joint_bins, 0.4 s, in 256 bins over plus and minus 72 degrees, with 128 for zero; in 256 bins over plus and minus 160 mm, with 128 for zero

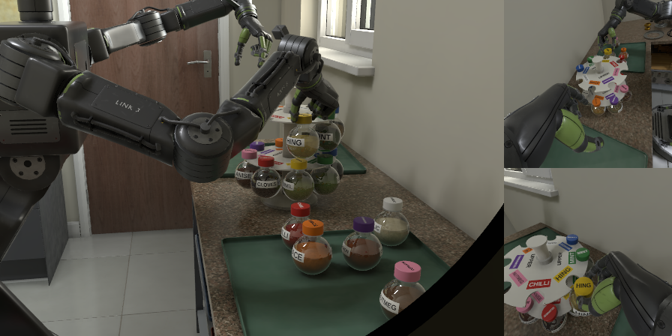R joints 66 23 -46 84 69 -70 39, 579 -2 255, -18 54 -82, 95 32 0, 22, tips 15 21 124, 15 69 125, 6 45 63, -10 43 55, -22 42 51. L joints 104 56 -85 53 127 -95 -39, 513 379 340, -26 -22 -94, -64 77 0, 48, tips 15 -4 124, 15 -89 126, 7 -43 74, -10 -40 66, -22 -39 59. Torso joints 447. Base. Camera 264 -1141 489, 16 94 -29, 99 -17 0

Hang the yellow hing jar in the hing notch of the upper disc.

130 121 126 122 125 130 128 17 128 128 128 128 128 128 128 128 128 128 128 128 128 128 128 128 128 128 128 128 128 128 126 128 128 128 128 128 128 128 128 128 128 128 128 128 128 128 128 128 128 128
